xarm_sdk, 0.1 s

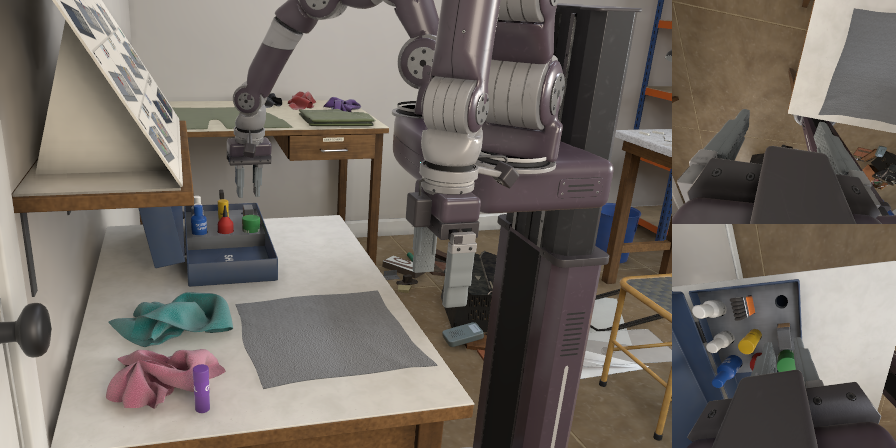R 398 -406 112, 2 -11 -99, -100 -8 -1, 29. L 236 355 222, 0 0 -100, 1 -100 0, 94. Base. Camera 554 1064 574, -23 -91 -35, -97 23 3
right.set_servo_cartesian([398.1, -405.9, 111.5, -179.4, -6.2, -85.3])
right.set_gripper_position(258)
left.set_servo_cartesian([236.5, 355.2, 221.9, -179.8, -0.1, 0.6])
left.set_gripper_position(850)
base.move(0.0, 0.0, 0.0)

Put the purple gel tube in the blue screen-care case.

right.set_servo_cartesian([399.5, -397.0, 129.6, -179.4, -6.2, -81.4])
left.set_servo_cartesian([236.9, 355.2, 221.9, -179.8, -0.1, 0.6])
